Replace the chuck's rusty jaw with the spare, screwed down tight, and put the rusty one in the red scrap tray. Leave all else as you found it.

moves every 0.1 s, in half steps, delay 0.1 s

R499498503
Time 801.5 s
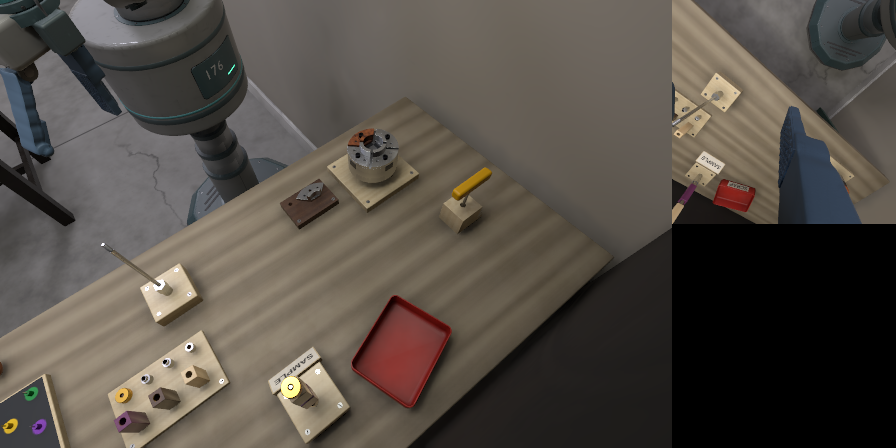C559 R412586350500600501547500588090e395467425

E508510
E527535
E551566
E568588
E570590
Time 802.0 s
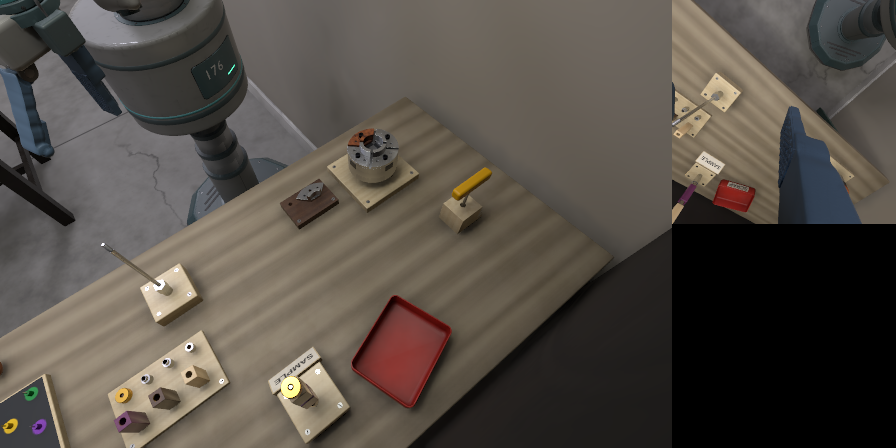C559 R412586350500600501547499588090e395467425

E554570
hold
hold
hold
hold
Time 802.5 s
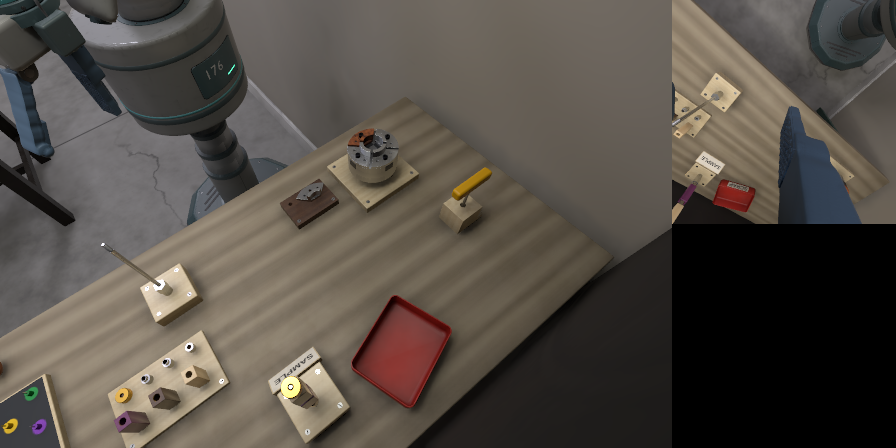C559 R412586350500600501547499588090e395467425

hold
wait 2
B504498500
B514492500
B527484500
B538477500
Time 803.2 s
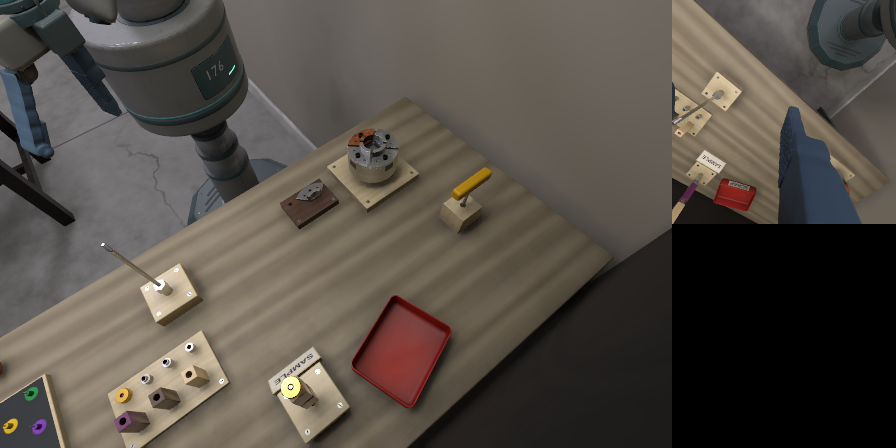C559 R413586348500600500547500588090e397467423

B544474500
B542475500
B534480500
B521488500
hold
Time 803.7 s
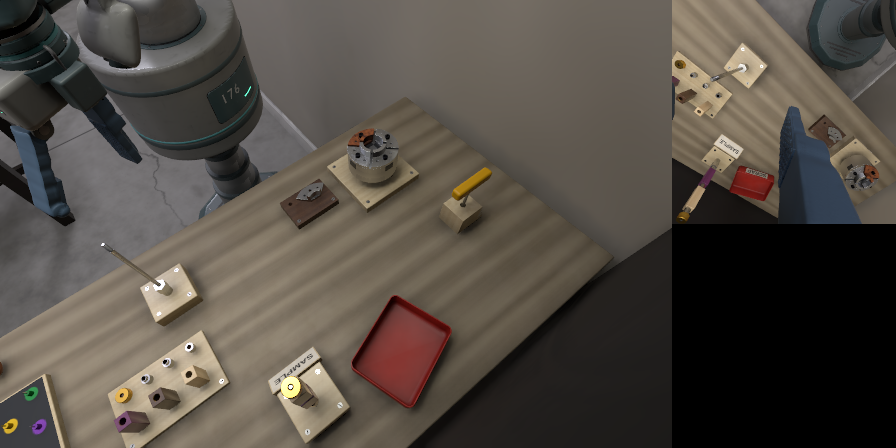C559 R426587326500600501547499588090e409467402

hold
hold
hold
hold
hold
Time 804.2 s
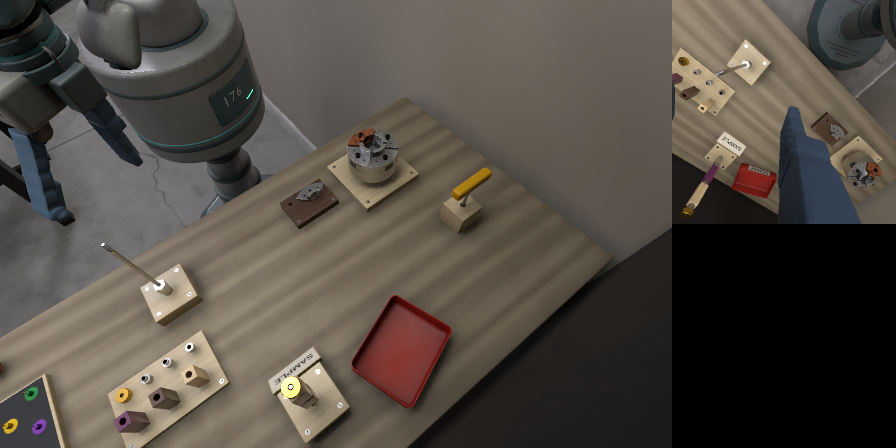C559 R427586325500600501547500588090e410467401

hold
R516500505
R540504506500504500493
R569510511500510500500
R592514514500518500490
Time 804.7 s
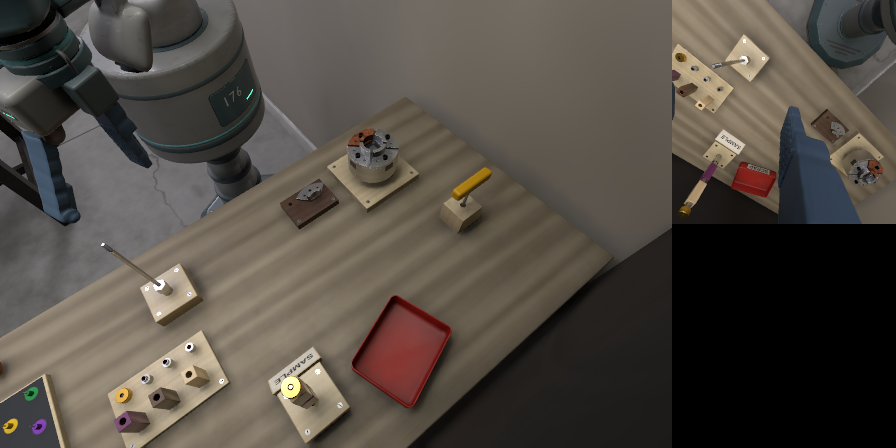C559 R431587325500600501548499588088e412467400

R603516514499532498500
R607516515499544498495
R609516517500552497500
R610516515500558497495
R608518516500560497500
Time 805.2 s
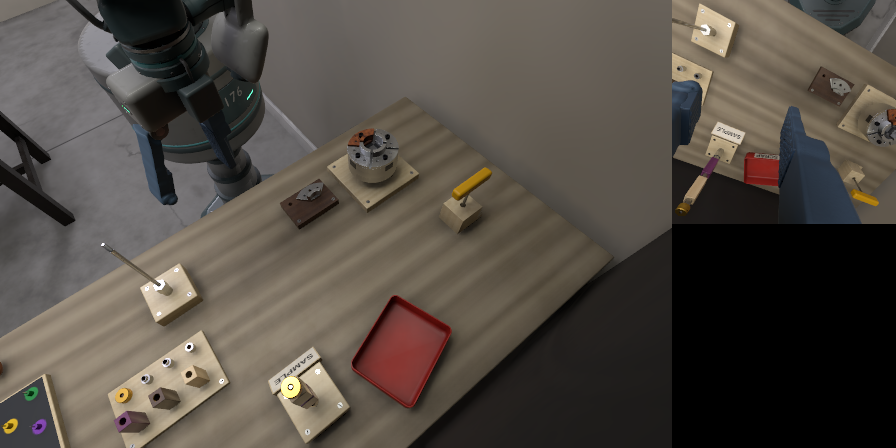C559 R458592328499600501573500568073e423471396

R610516516500560497495
R610516517499560497500
R611516515499560497495
R610518515499560498500
R609518514498560498495
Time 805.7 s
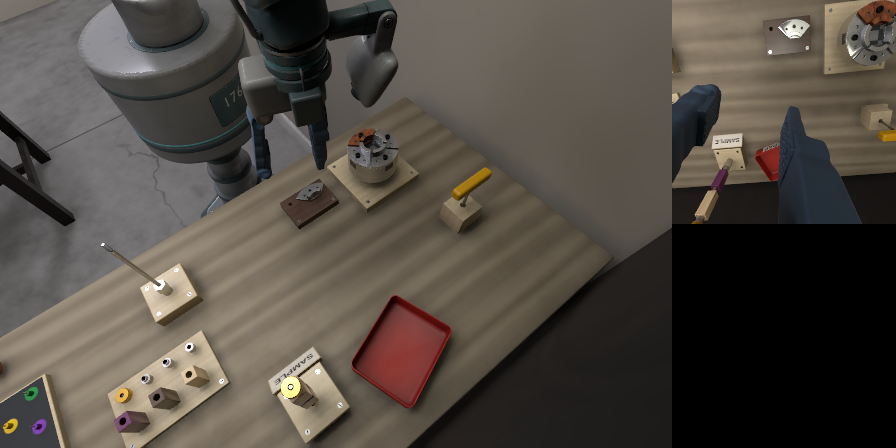C559 R488597332499600500598501518058e439478392

R609516516500560498500
R609516516500560498495
R610516515500560498500
R609516514499560496495
R608516513499558496500
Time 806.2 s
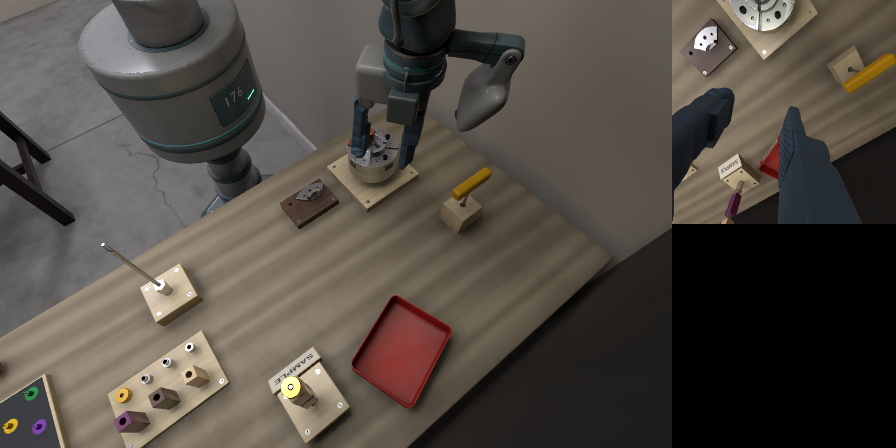C559 R518603335499600500593501463048e456490389

R607518513499556498496
R604518514499548498500
R593522513499538498496
R564536510500526497500
R536552505500516497500
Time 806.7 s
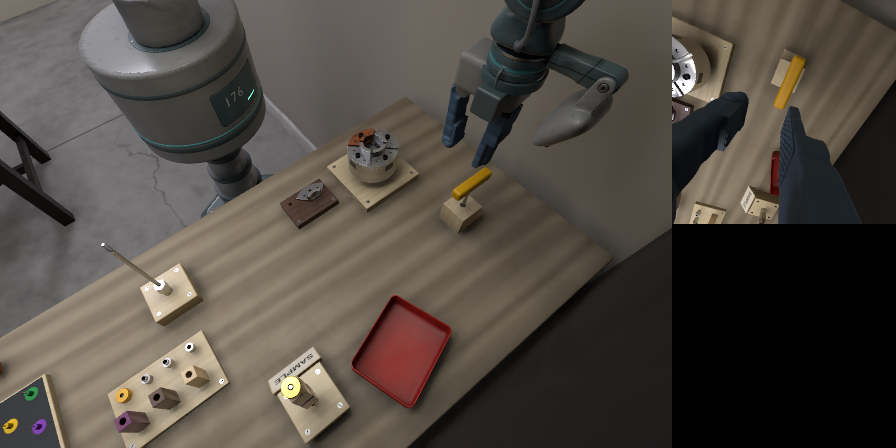C559 R546608339499600500566501425035e474507388

R514550501500508497500
R502542501
R497526500
R497516500
R497508500
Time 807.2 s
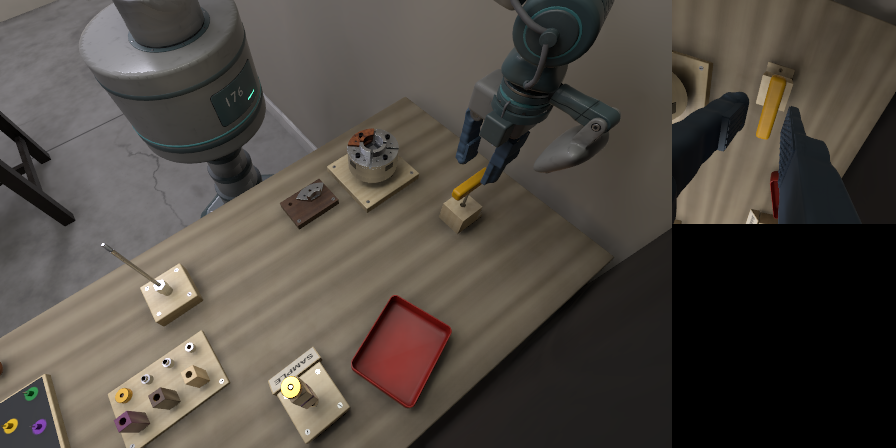C559 R551621339500600500560500420035e478516387

R497506500
R499502502
hold
R498498503
hold
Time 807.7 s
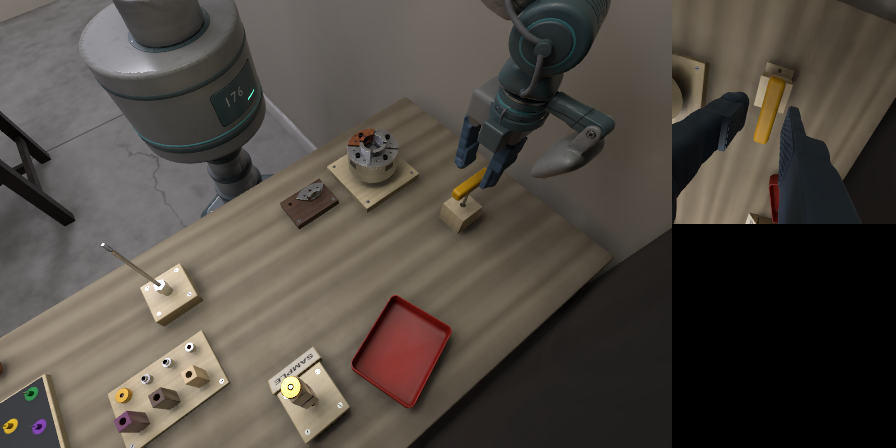C559 R551623339500600500560500420035e479517386

hold
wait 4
R498494503
hold
hold
hold
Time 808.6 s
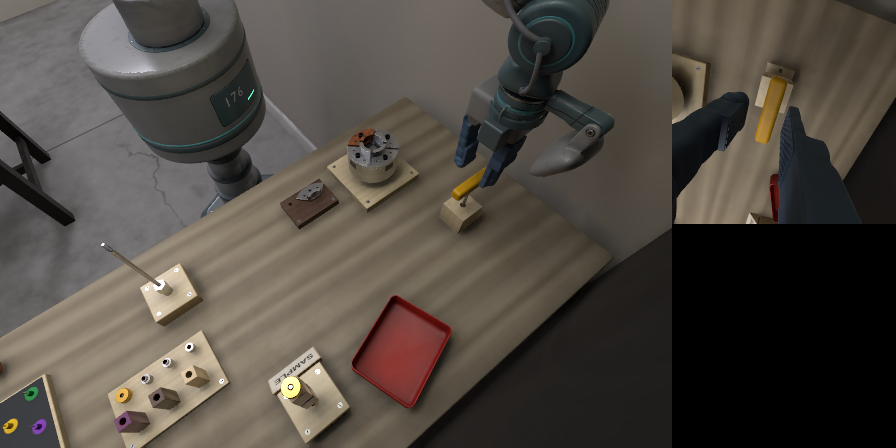C559 R551622339500600500560500420035e479516387

R492510501500502500500
R487522500
R488534499500502500500
R493538502500502500491
R495532506
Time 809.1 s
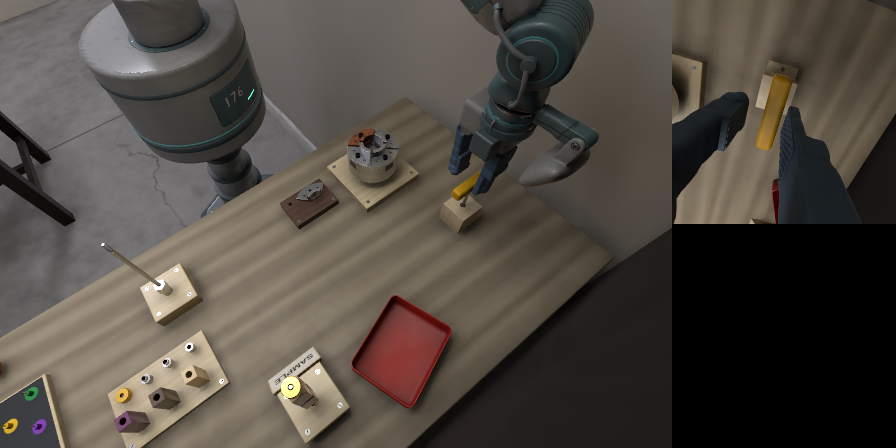C559 R549628339500600500559500419035e479517386

R494516508
R495504506
R498498503
hold
R499496502500500500474
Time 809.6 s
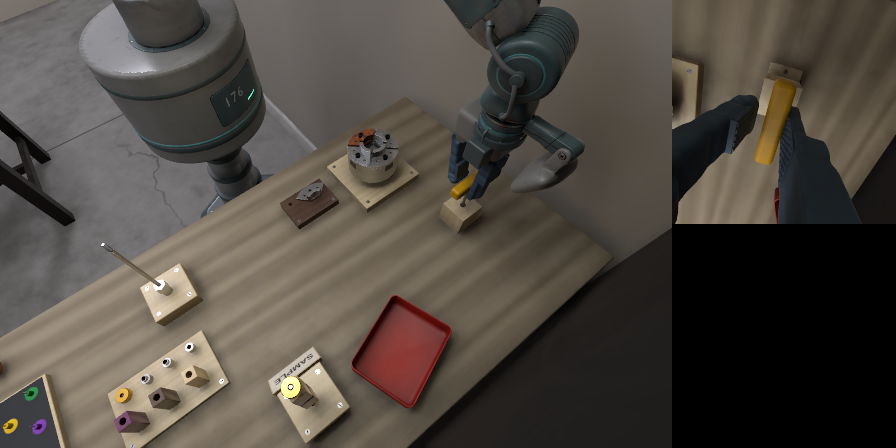C559 R549632340500600500559500419026e480519385

hold
hold
hold
hold
hold
R497480500
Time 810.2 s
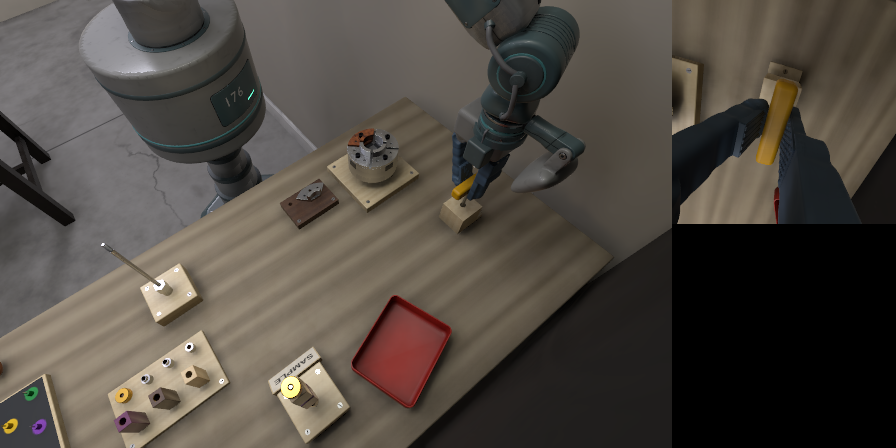C559 R549632340500600500559500419016e480519386

R497460500
R498438503
R496426505
R491412509
R482408514
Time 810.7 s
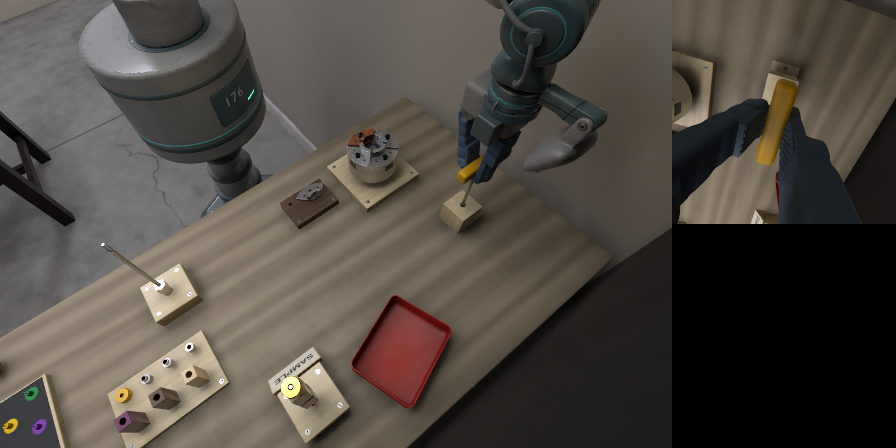C559 R548618340500600500559500419016e477513387

R461420531
R439442550
R423466563499500502500
R416486568
R414496568
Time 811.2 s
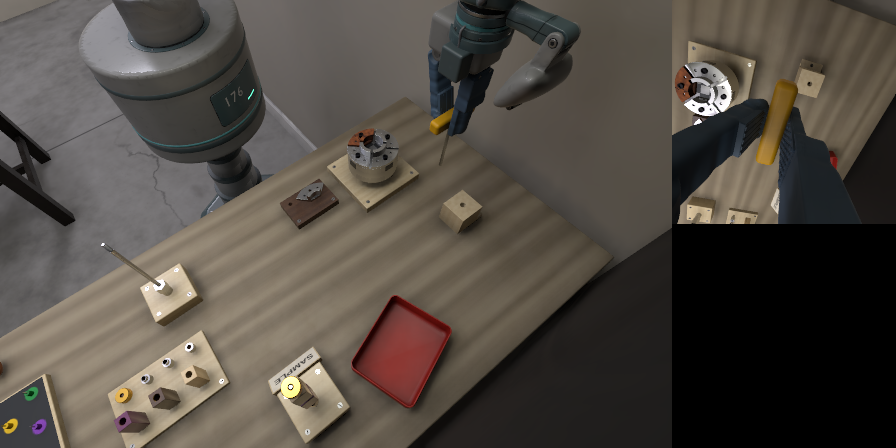C559 R534603352500600499559499419016e465493396

R414498568
R414498568
R414500568500500503500
R420500563
R430500556
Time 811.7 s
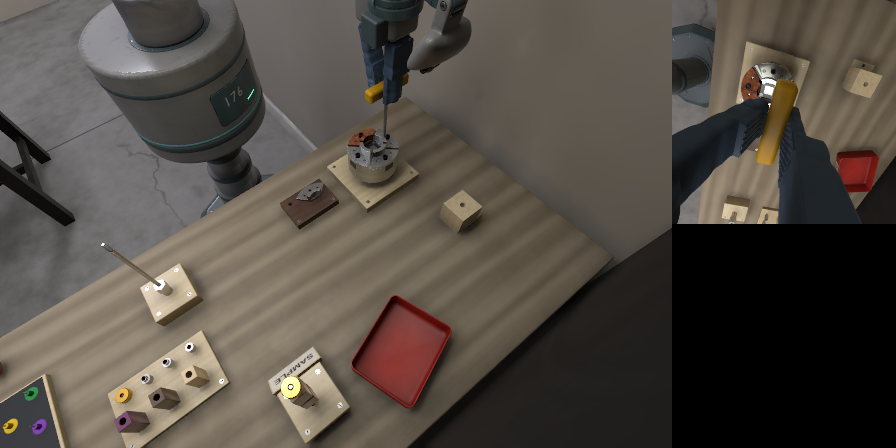C559 R511603370500600499559499419016e451477407

R452506539
R472512522
R489514509
R495512504
R499508502
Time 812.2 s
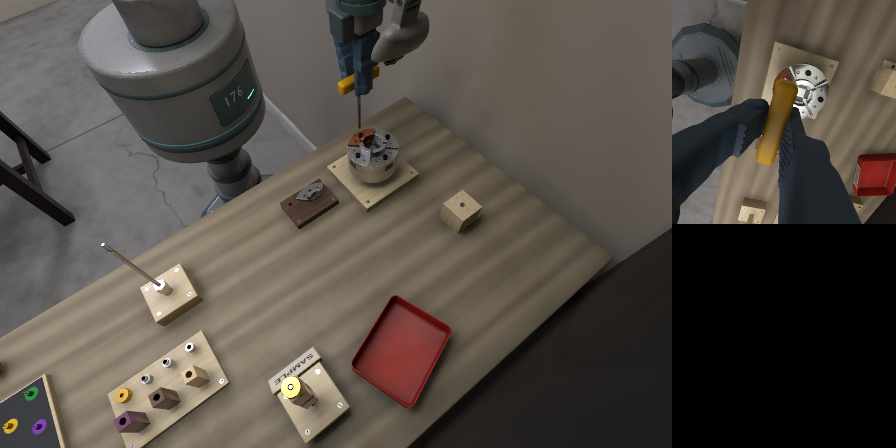C559 R502606377499600499559500419016e445473411

R500506500
hold
R499500502
hold
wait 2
R500502500
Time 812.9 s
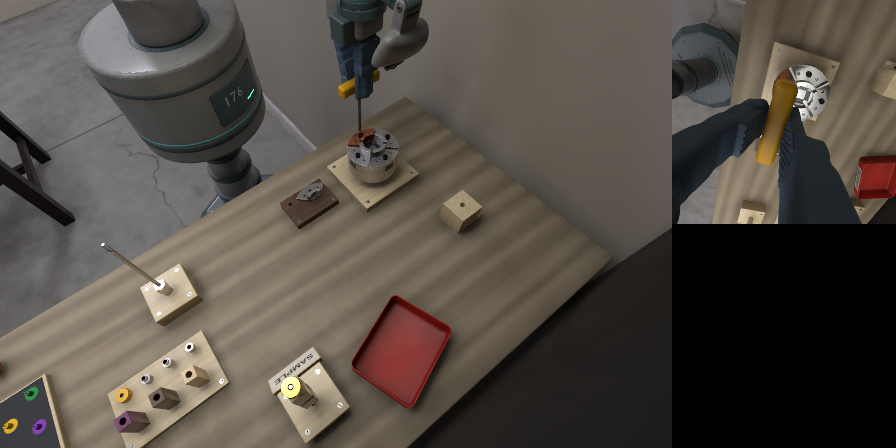C559 R503607377499600499559500419016e446474411

R502506501
hold
hold
hold
R499498502501498498500
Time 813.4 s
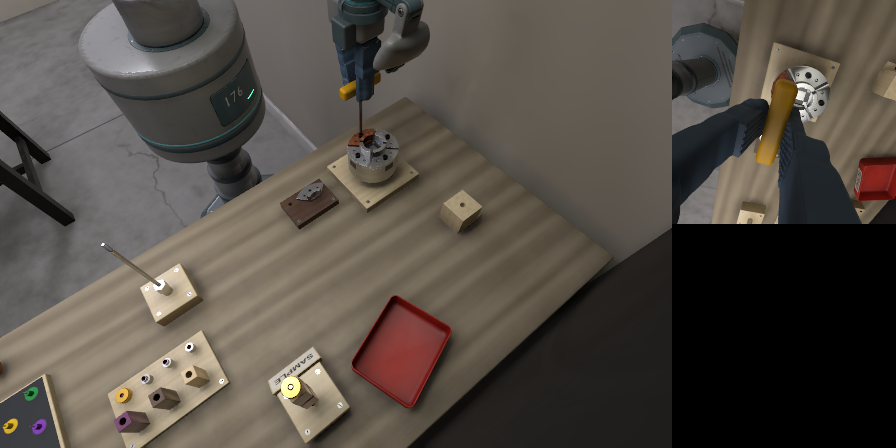C559 R503608377499600499559500419016e447474410

R500500500
R500502500500500497500
R499504502
R499504502
R499504502
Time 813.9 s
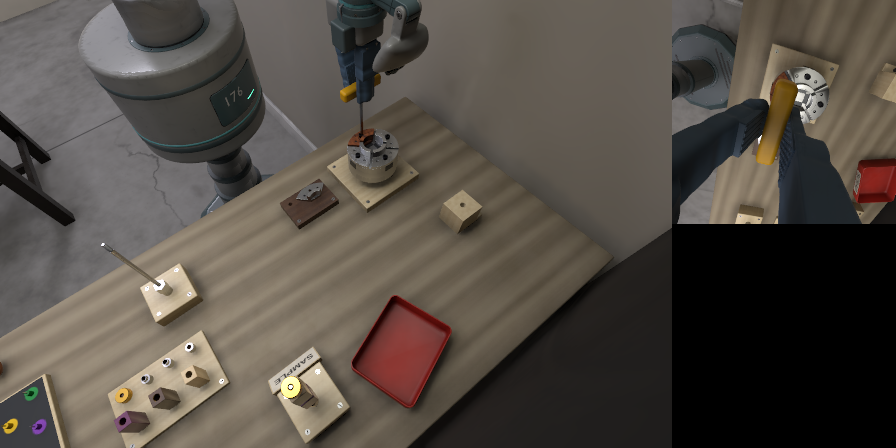C559 R503609377501600499559499419016e447474410

R499504502
R499498502
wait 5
R500500503500478500500
R502502504500456500500
R501502506500442500500
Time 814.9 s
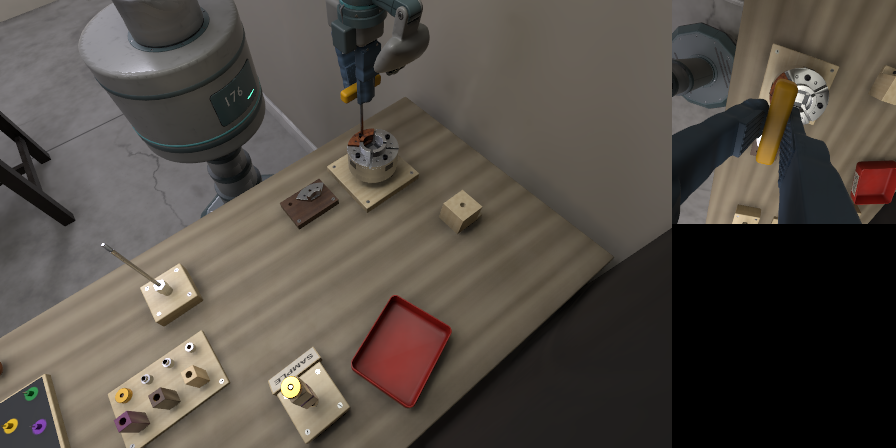C559 R503610377501600499564499423016e448475410

R500502506500438500500
R499502506500436500500
R500502507501434502500
R499502507501434502500
R498502507500436500500
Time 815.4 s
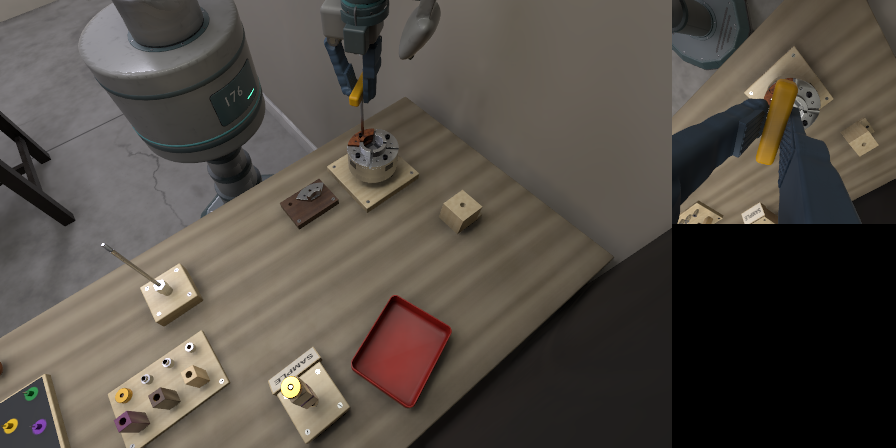C559 R504610378501600499595499470016e448475410

R497502507500440500500
R496502506500450502500
R496504504502474502500
R496506501502496500500
R496506501502504500500
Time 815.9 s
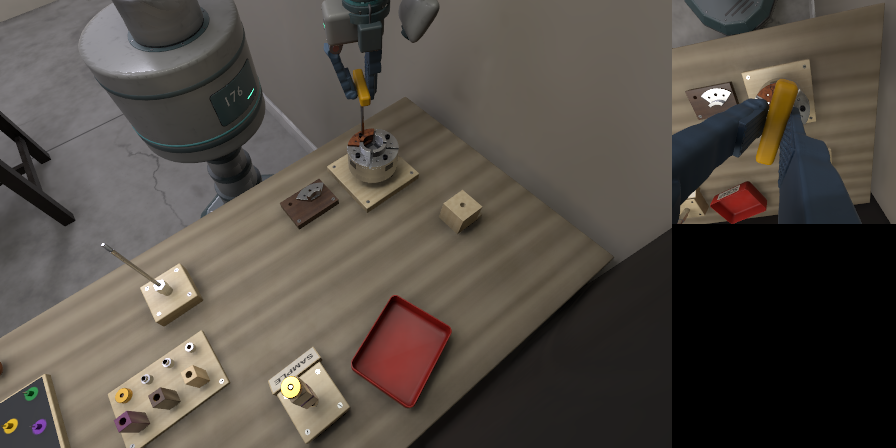C559 R505610379501600500599499516016e448475411

hold
hold
R498500502
R498496502
R496494501
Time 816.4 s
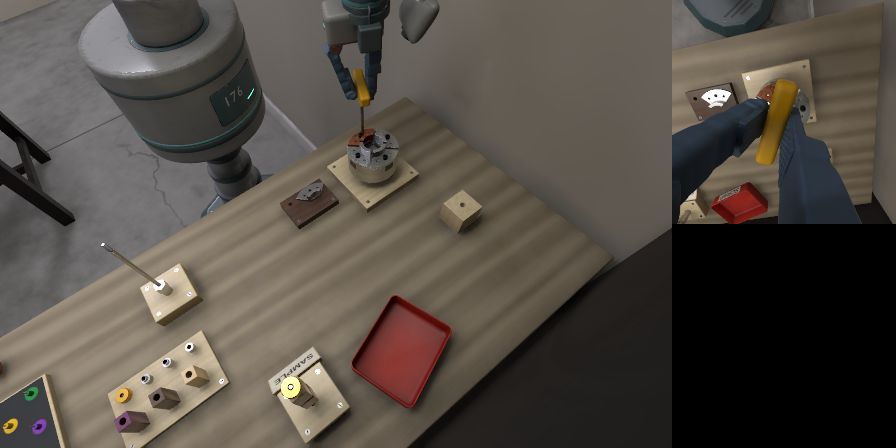C559 R505610379501600500599499514016e448475411

hold
R496498501
R498502502
R498504502
R498504502
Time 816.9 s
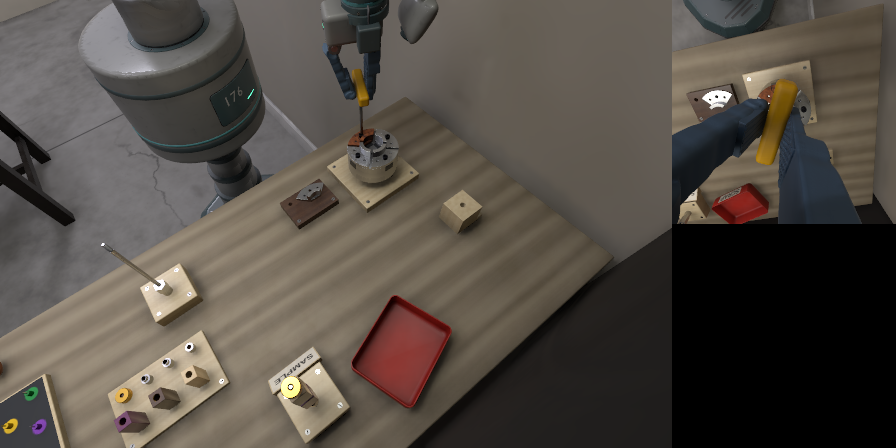C559 R504610379501600500599499514016e448475411

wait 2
R498498502
R497492504
R498486502
R500484500
hold
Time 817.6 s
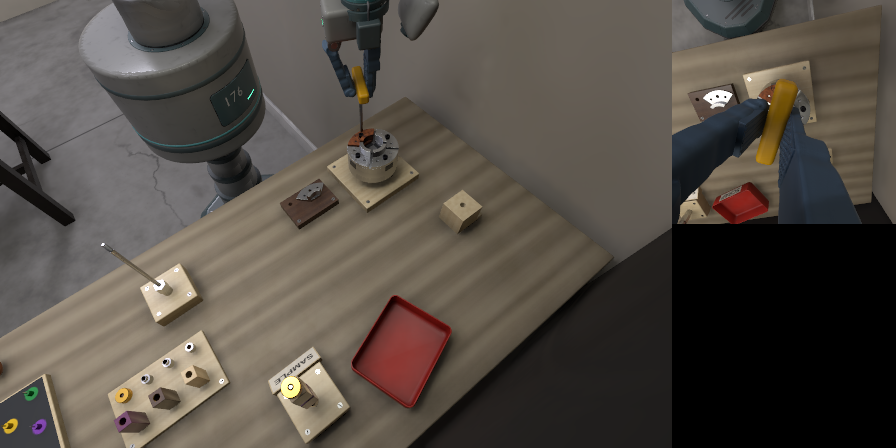C559 R504608379501600500599499514016e447474411

R500494500
hold
hold
hold
R494502499498502500500
R492504497
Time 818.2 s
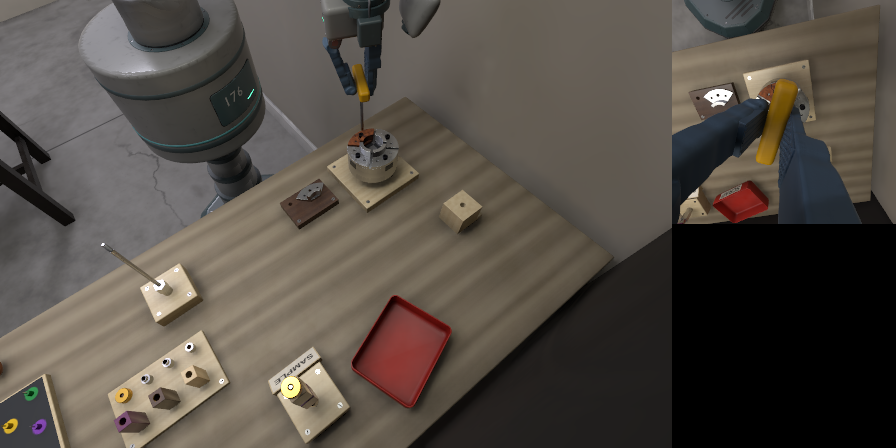C559 R504607379501600500599499514016e446474411

R494502499
R496500499498500500500
hold
hold
R498500502
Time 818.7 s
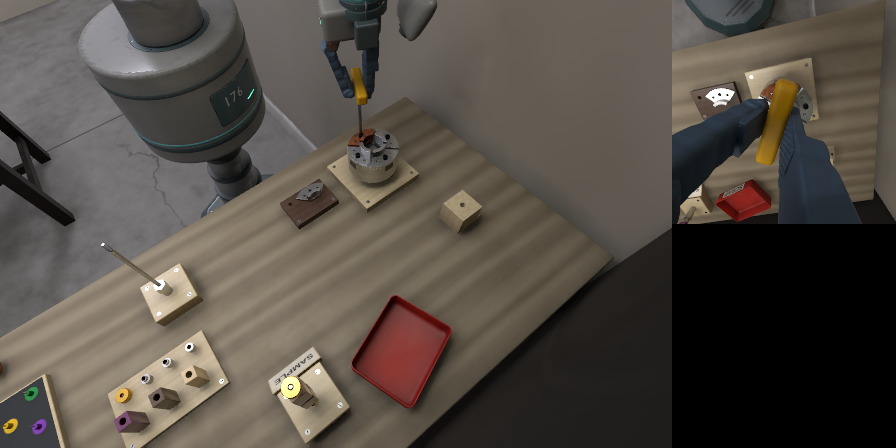C559 R503608378501600499599499513016e446474411

hold
R498502502
hold
R500502502
R500502500
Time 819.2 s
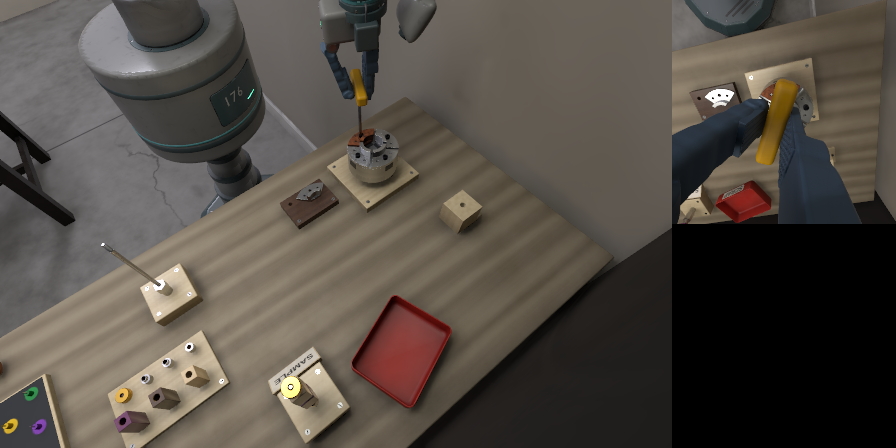C559 R503609379501600499599499513016e447474411

R498504500
R498504500
R498504502500500500500
hold
hold
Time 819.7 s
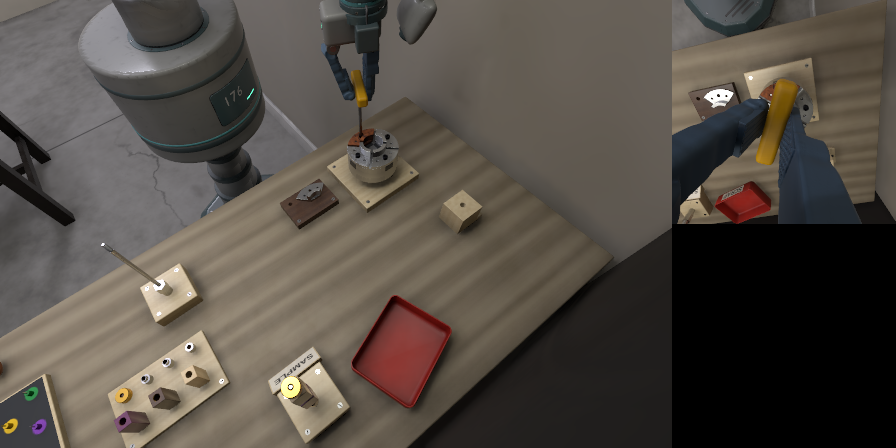C559 R504610379501600499599499513016e448474411

R498498502
R498494502
R496494499
hold
R498498500
R498500500
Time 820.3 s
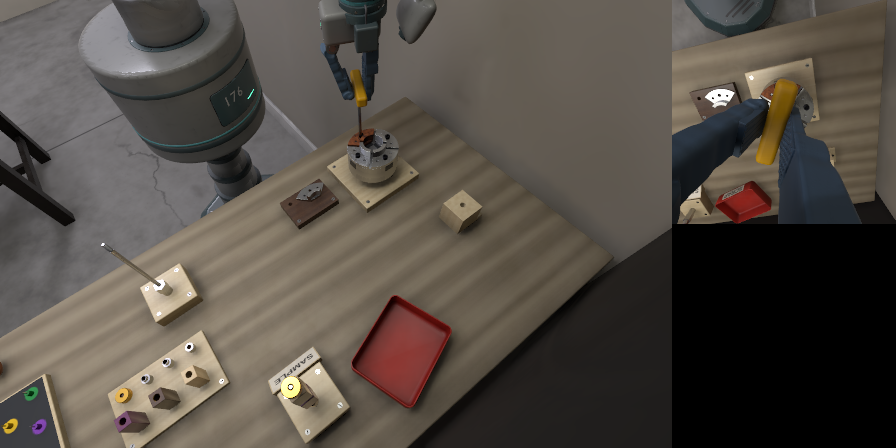C559 R503609378501600499599499513016e447474411

R498502502
R498502502
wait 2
R498498502
R498494502
R497494504
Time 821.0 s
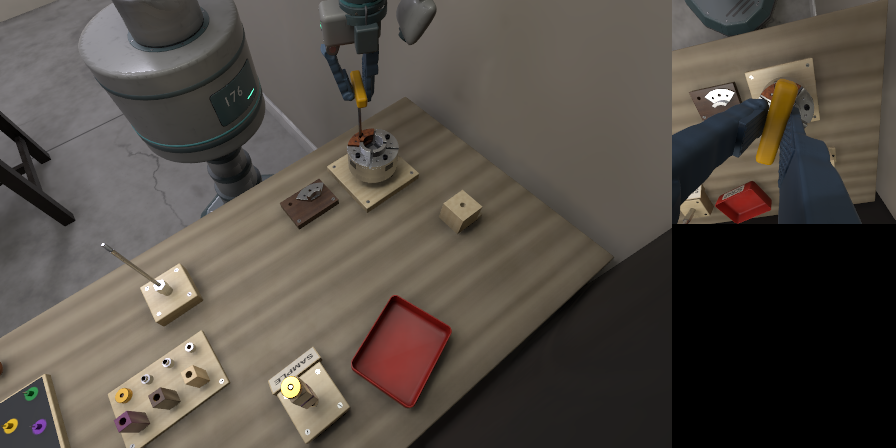C559 R503610378501600499599499513016e447474411

hold
R499500504
hold
R498502502
R498502502
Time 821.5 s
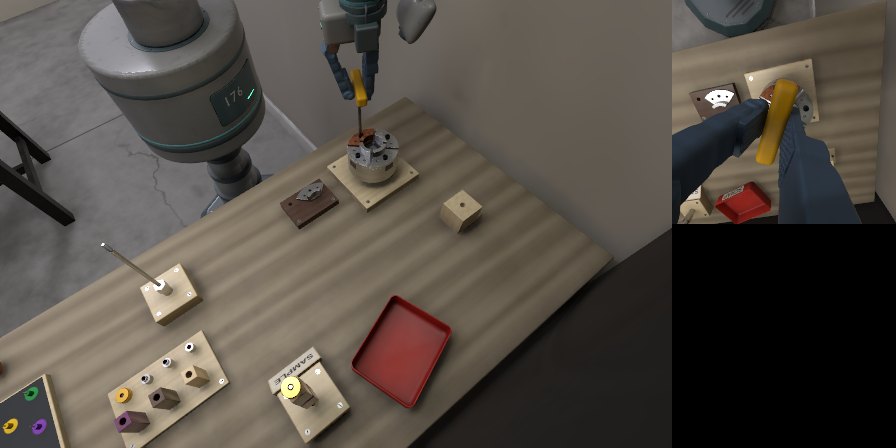C559 R503610379501600499599499513016e447474411

hold
hold
R496500501500478500500
R495500503500456500500
R495498505500444502500
